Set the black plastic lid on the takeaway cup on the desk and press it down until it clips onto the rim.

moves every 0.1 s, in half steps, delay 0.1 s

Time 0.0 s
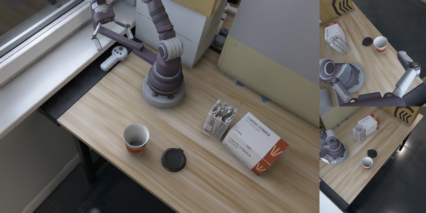C557 R484660404543557431418494444092e506647451

hold
R500500492503502505500
R497498481509508513500
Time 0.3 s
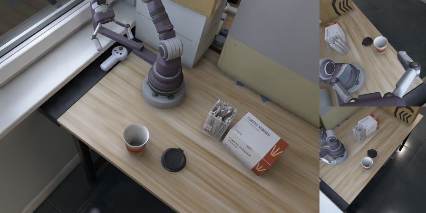C557 R484660404543557431418494444092e506647451

R494494457518516527500
R491492432526524544500
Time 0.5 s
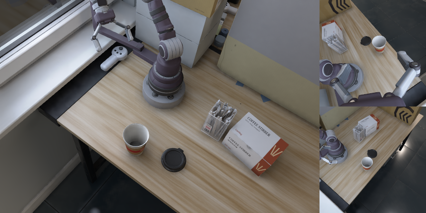C557 R484659402539561431417492445092e506646451

R493492405529528555500
R497496384527530563500
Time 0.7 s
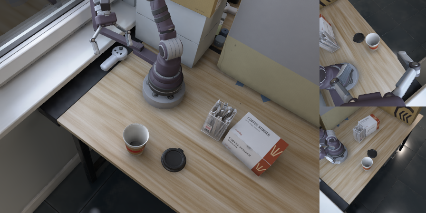C557 R483659395526571435414486451092e509643448

R506506371523528562500
R517516368516522558500e535462435
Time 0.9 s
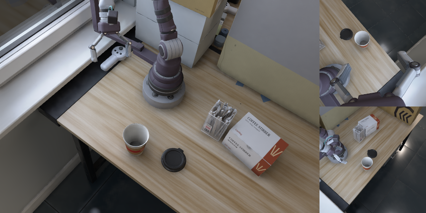C557 R482658385507580440414474456092e512638443

R529530371510514548500e536468433
R540544376505506538500e539474429
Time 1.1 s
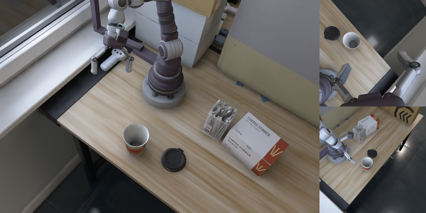C557 R484660374490583445417463459092e515635438

R548558384501500529500e541480428
R556570395499496520500e544486426
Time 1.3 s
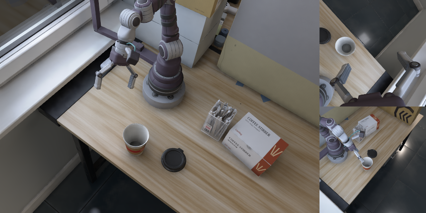C557 R487664364479582447421454460092e518632432

R561584408499494510500
R566594420500494502500
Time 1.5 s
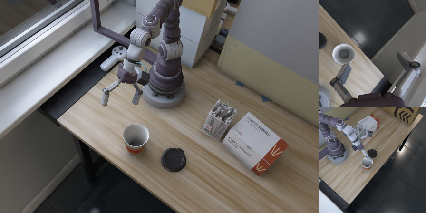C557 R491670355475581447424450459092e522631425

R571602433499492496500
R574606447500492492500
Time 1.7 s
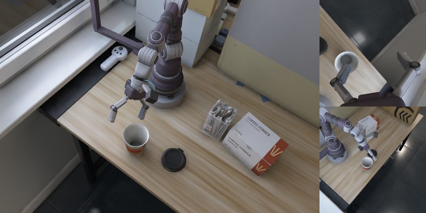C557 R497678348475581447425449457092e525631418

R576610460500494484500
R577612472501496480500
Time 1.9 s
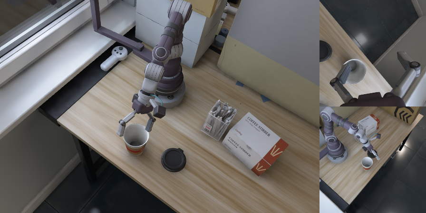C557 R503687343478582447425451456092e527631412

R580614485503498474500
R583614497504498468500
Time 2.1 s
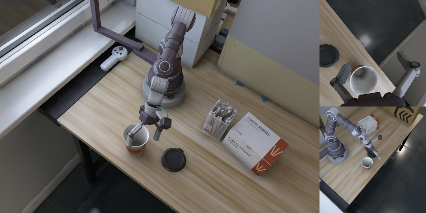C557 R509697341483583447422456455092e530633407

R584612509506502462500
R585608522507504458500
